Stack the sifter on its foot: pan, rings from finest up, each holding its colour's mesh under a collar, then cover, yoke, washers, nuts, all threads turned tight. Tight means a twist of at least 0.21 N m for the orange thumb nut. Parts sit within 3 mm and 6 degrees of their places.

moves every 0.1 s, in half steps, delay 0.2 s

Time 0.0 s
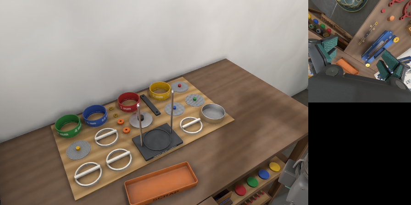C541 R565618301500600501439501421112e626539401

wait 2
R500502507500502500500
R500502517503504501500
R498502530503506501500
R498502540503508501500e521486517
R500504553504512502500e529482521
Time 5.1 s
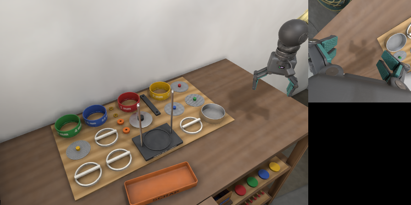C541 R607640429500600500406500534112e718537460

B556501526
B550501521
B540501518
B527501512
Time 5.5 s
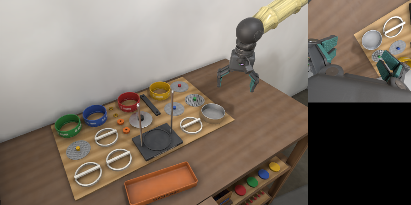C541 R575641436500600500404500527112e683537475

R505496497 B513500505
hold
hold
hold
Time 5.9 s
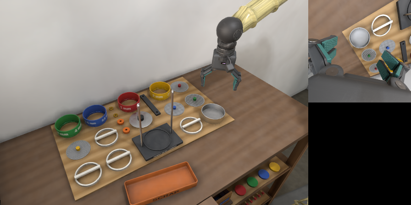C541 R563641438500600500403500524112e665537482

R496502501
hold
hold
hold
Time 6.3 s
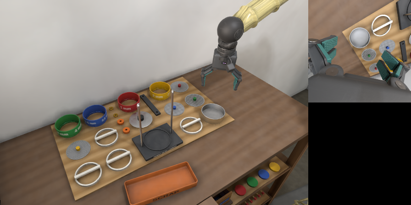C541 R563641438500600500403500524112e666537482

hold
R500500500
R500502500
R499522498
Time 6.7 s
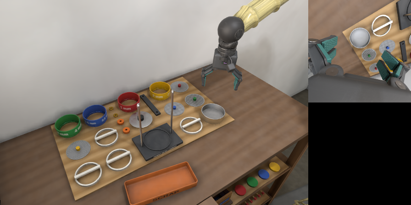C541 R563641438500600500403500524112e666537482

R497550499
R495570503
R496578505
R497564502
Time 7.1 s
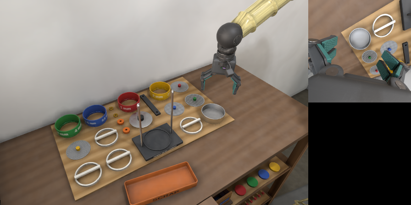C541 R563648438500600500403500524112e663538483

R497542499
R499522498
R502510499
hold
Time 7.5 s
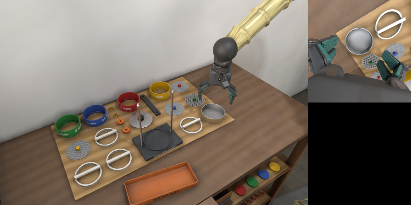C541 R562660439500600500403500524112e656542484

hold
hold
hold
R499526498
R498554497502500499500
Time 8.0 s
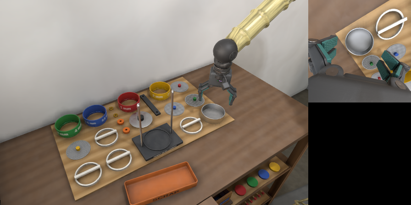C541 R562661439500600500403500524112e656542485

R498568497
R499566496500498500500
R503554498500498500500
R502538499
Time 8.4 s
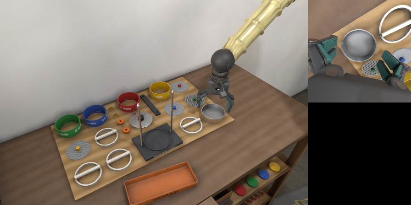C541 R562672438501600500403501524112e649545485

R500522500
R500510500
R500502500
hold
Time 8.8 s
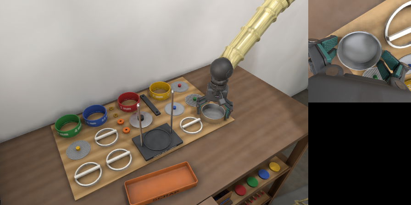C541 R562680438501600500403501523112e644548486

R499500498500500500480
hold
hold
hold
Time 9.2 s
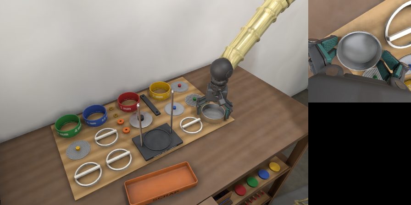C541 R562680438501600500403501523107e644548486

R500494500
R500470500
R499440498
R499414498
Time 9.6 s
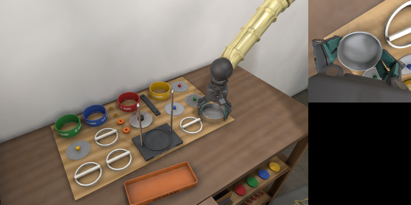C541 R562678438501600500403501523103e646547486

R498400497
R489398491
R478402486
R466406477
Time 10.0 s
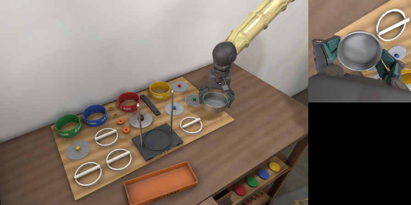C541 R562660438500600500403500523103e653542484

R455410472
R446418466
R439424464
R435430461
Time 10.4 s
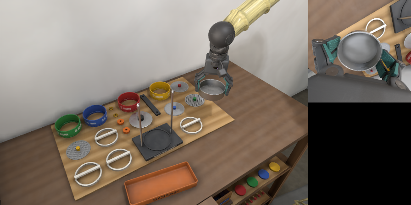C541 R554641433501600501403501523103e653533479

R432434459
R429438456
R427442455
R424448455
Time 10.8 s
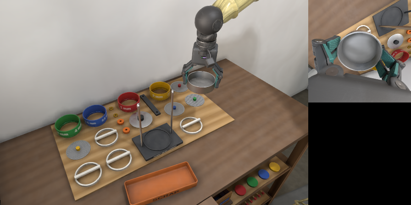C541 R540626425501600501403501523103e642524472

R424454455
R420458453
R419464451
R416476450
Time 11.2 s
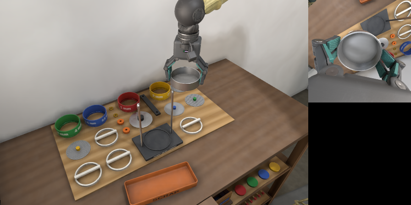C541 R523615416501600501403501523103e628518463

R416488450
R428512457
R444532468
R471538481e463510484
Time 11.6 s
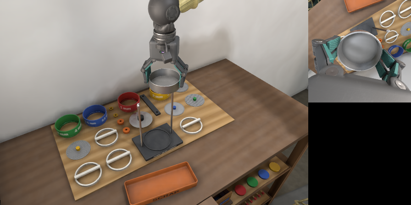C541 R505611405502600501403501523103e611517453

R489532495
R500520500
hold
hold
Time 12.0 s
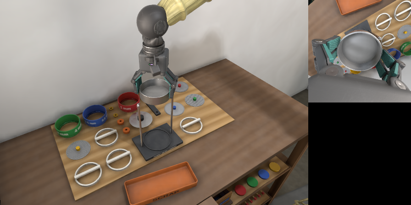C541 R499618402501600501403501523103e601519449

hold
R501530502
R503562505
R502588503
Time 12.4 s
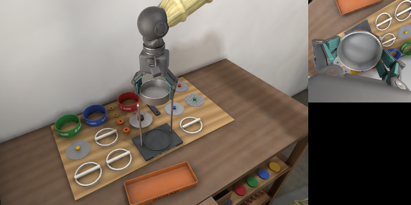C541 R499619402501600501403501523103e601520450

R501596502e469532504
R502602499e464534500
R499602498e462538501
R500602500e461542502
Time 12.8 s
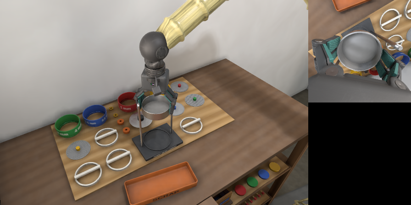C541 R500639403501600501403501523103e595526451

R502600499e462542501
R502594499e463540499
R502584499e466538496
R502562499
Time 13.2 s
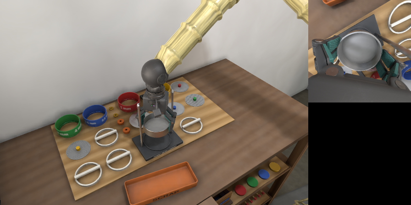C541 R500662402501600500403501523103e587535451

R502542499
R500520500
R500506500
hold
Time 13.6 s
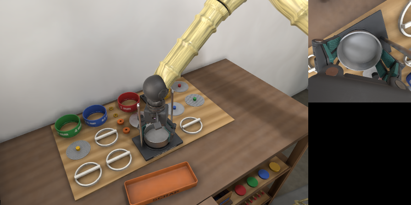C541 R500674402501600500403501523103e581542451

hold
R502502499
R503506498
R502506499
hold
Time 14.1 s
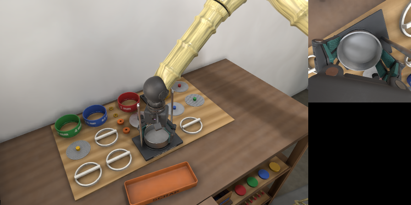C541 R500675402501600500403501523103e580542451

R500500500
R501502497
hold
R500500500
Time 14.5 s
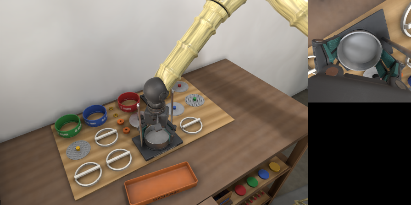C541 R500676402501600500403501523103e580543451

R500502500
R500506500
hold
hold
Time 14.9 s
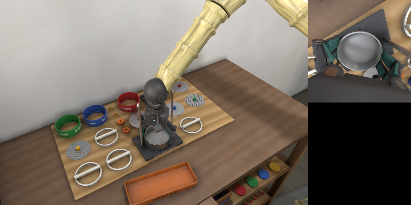C541 R500677402501600500403501523103e580543451

R500504500500500500510
hold
hold
hold
R501482497
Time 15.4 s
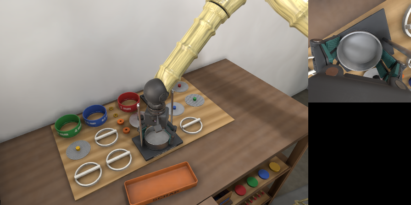C541 R500677402501600500403501523111e579544451

R499452498
R500424500
R500406500e537454501
R500398500e540450499
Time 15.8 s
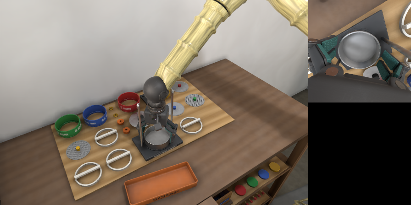C541 R500673402501600500403501523112e581541451

R499396498e542454501
R500396500e542458501
R500396500e540460499
R494400502e534466497
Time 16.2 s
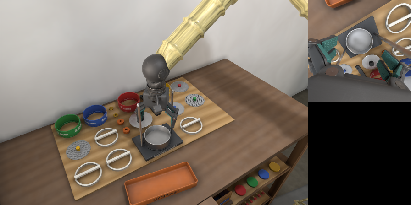C541 R500649402500600500403500523112e592529452

R483404507e523472494
R459428518e503490493
R433470533e472514490
R413508542e449536489
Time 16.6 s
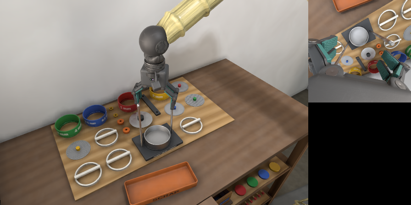C541 R498629403500600500403500523112e597524451

R406528544e439546488
R411538543e439552488
R415544543e438556486
R417548541e439558485
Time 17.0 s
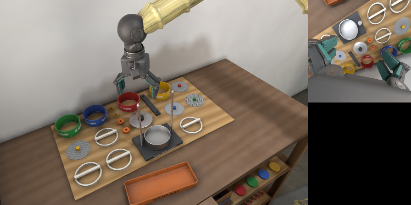C541 R481628411502600500403501523112e588530449

R416554540e439562481
R418556539e439566478
R419558538e443570476
R422560538e441574473
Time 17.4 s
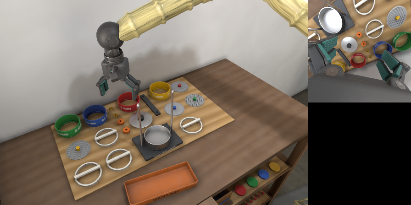C541 R463637421502600500403502523112e575543445

R424566537e443580469
R425568536e442586464
R429572534e443592459
R436574531e447592454
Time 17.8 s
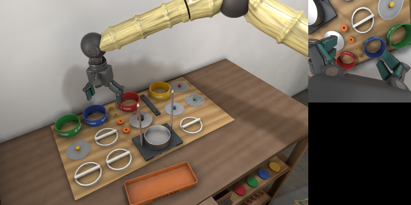C541 R447649429502600499403502523112e561559439

R447574526
R462564518
R480548509
R492532503
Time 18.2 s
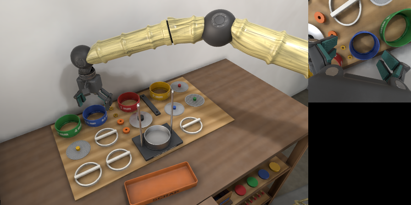C541 R433664435502600499403502523112e549580430

R498516501
R500508500
hold
hold
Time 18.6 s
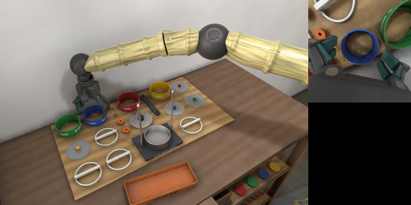C541 R430672437501600500403501523112e547587427

hold
R499516498
R501530497
R501532497
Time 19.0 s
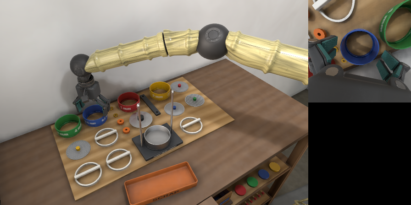C541 R430672437501600500403501523112e547587427

R500520500
R499512498
R499506498
hold
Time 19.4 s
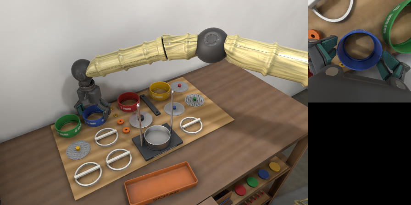C541 R430678437501600500403501523112e546591426

R502500499500502500480
R502498499
hold
hold
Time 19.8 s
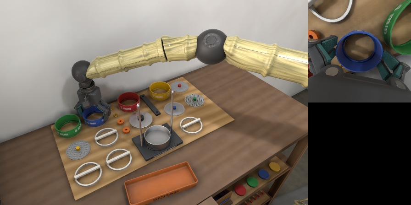C541 R430679436501600500403501524112e546591426

R500494500
R502468499
R505438497
R517414493
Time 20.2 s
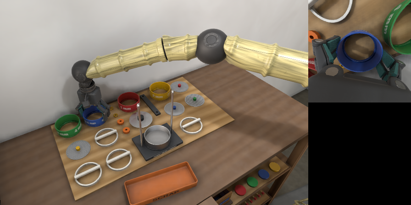C541 R430678436501600500403501524102e546591426

R528404488
R540404480e538404532
R551410475
R559416470
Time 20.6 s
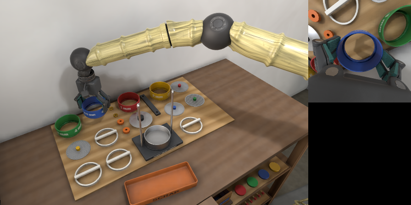C541 R434662435501600501403500524102e551577431

R564420469
R568426469
R572430464e558422526
R575434461e561424522
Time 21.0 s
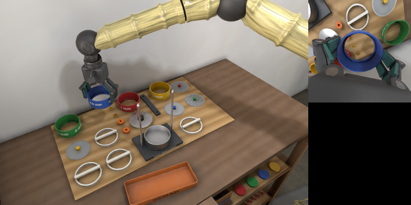C541 R445644429500600501403500524102e562557439

R578436462e562430521
R580440461e562436521
R580444461e563440518
R581446460e563444515
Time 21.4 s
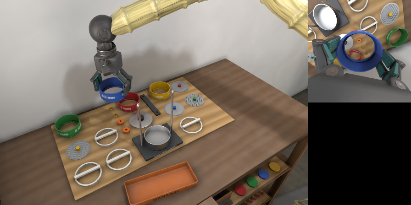C541 R461629421500600501403500524102e575540444

R585450457e564446512
R588456455e564450512
R588464455e563456511
R583480459e556464511
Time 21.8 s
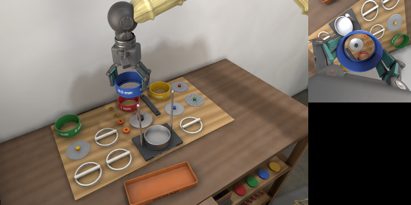C541 R479618413500600501403500524102e590527447

R572496464e546474510
R546514476e524490508
R521526488e504504507
R505522497e496506505
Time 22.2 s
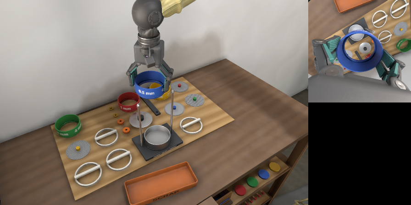C541 R497613404500600501403500524102e602518449

R500510500e498502501
hold
hold
R499500498
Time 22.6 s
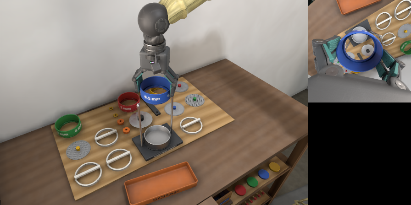C541 R500617403501600500403501524102e602519450

hold
hold
hold
R500530500
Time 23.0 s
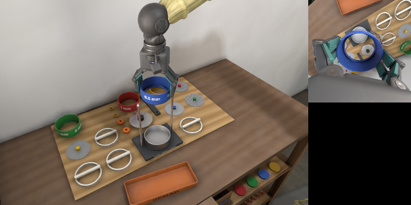C541 R500617402501600500403501524102e602519450

R500564500
R500590500
R500600500e467534505
R501604497e463536503
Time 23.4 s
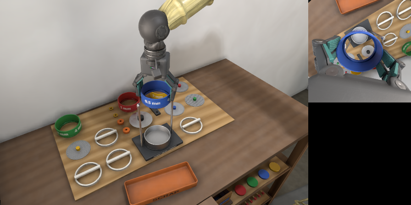C541 R500624402501600501403501524102e600521451

R499604498e463538503
R500602500e463540503
R502596499e465538502
R502576499e471532500
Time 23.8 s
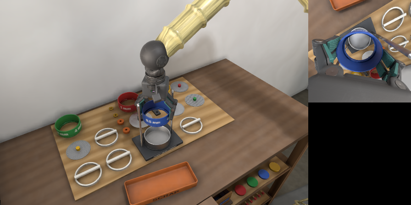C541 R500646402501600500403501524102e592530452

R502558499e478524500
R502536499e488514501
R502520499e493508500
R500508500e497504499
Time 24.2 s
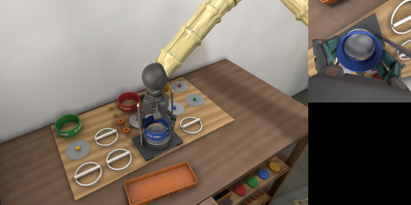C541 R500664402501600500403501524102e585537452

hold
R500500500
R500500500
R500502500
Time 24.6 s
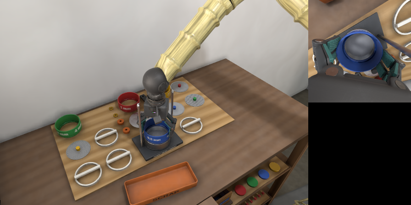C541 R500667402501600500403501524102e584538451

R499502498
R501506497
R502510499
hold
hold
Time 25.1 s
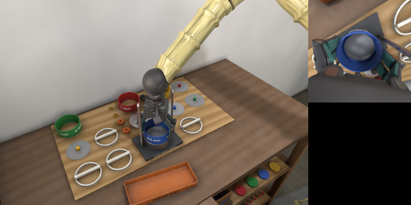C541 R500667402501600500403501524102e583539451

R500502500500500500510
hold
hold
hold
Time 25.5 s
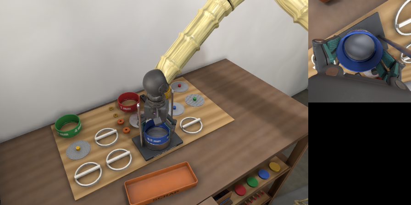C541 R500668402501600500403501524102e583539451

R499494498
R499466498
R500434500
R502408499
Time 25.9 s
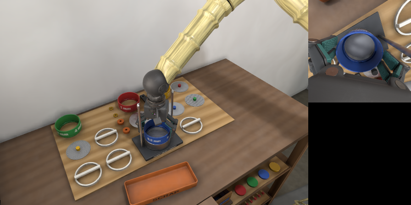C541 R500668402501600500403501524112e583539451

R501394497e539452498
R500390500e540452495
R500390500e541456496
R500392500e538462496
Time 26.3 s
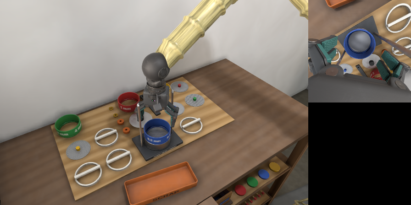C541 R500650402500600500403500524112e591531452

R502394506500502500497e538464496
R509404528500504500500e548470506
R520422551499506498480e557478520
R531464575499506498500
